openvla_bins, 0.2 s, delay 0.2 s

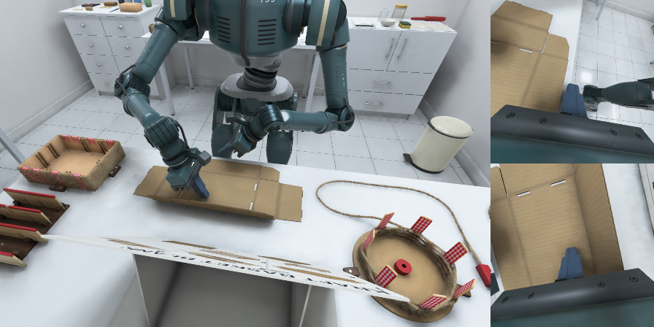R -115 84 663, 36 74 57, -22 66 -71, 0. L -73 -38 785, -69 41 60, 20 -69 70, 0. Base. Camera 527, 0 -74 -68

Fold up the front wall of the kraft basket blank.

128 128 128 128 128 128 0 126 136 127 128 128 128 0 128 128 128
